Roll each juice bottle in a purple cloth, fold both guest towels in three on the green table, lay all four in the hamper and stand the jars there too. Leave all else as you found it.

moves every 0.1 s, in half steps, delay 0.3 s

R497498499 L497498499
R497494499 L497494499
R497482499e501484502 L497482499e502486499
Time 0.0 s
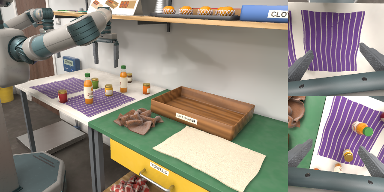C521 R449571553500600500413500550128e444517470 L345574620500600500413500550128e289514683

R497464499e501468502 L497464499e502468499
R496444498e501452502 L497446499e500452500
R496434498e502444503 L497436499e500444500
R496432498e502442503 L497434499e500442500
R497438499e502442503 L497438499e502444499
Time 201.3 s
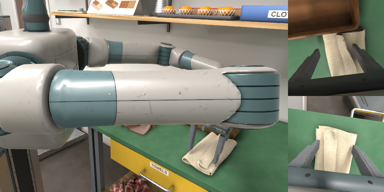C521 R560622421494600504423492564090e546531338 L581622459494600504576508436090e526546516

R497512499 L499504498
R494522502 L497510499
R486522507 L489512505
R477512516 L479508515
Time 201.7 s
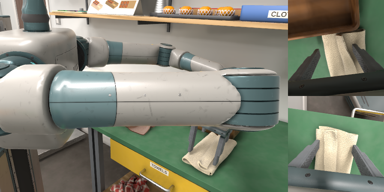C521 R560623421494600504423493564090e546531338 L582623459494600504576507436090e525547516

R469502521 L470504520
R466496525 L467500522
R465496526 L467498522e484494526
R468494524e499496520 L469498521
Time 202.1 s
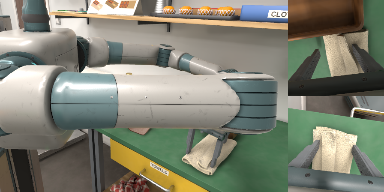C521 R558626422494600504423493564090e546534339 L580625460494600505576507436090e525548517

R467494522e499498520 L470496520
R469494521e499496520 L472496519
R469494521e499498523 L471494517
R472494519 L475494517
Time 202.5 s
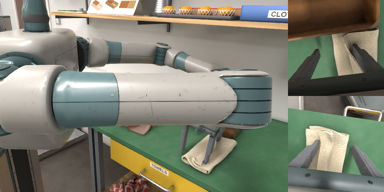C521 R552625427494600504423493564090e546533343 L574625464494600504577507436090e520547523

R479496512 L481496511
R487496506 L489496505
hold
hold
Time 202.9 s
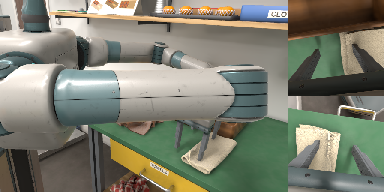C521 R548625430494600504423493564090e546532346 L571625467494600504576507436090e518546526

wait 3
R491456501 L493458504
R483418507500500500503 L485422513500500500503
R459404525499500498500 L464406529499500498500
R431418544498502497505e490442546 L441418545498500497500
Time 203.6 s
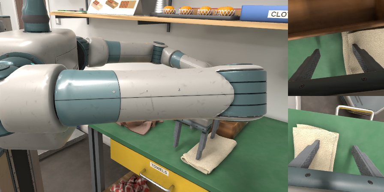C521 R547625431494600504423493564090e546531347 L570624468494600504576507436090e517546527

R412434560497500495500e485444571 L427434557
R405440567497500495507 L422442563497500495504
R402442566497500495500 L419444562
R401444565497500495503 L419442562497500495503
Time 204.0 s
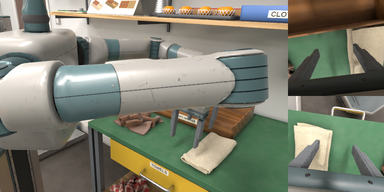C521 R542613434495600504423493564090e545524349 L566612471495600504577506436093e513541533

R401444565497500495500 L419442562
R406448561 L422446560496500498500
R431462544498500497500 L444462543
L467478522
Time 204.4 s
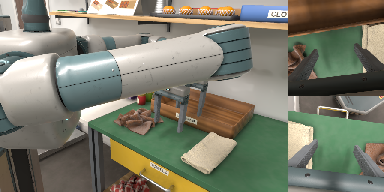C521 R527603445498600502423497564100e542516362 L553603482498600502577503436100e499537545

L487492506500500500500
R496496501 L496496498
hold
hold
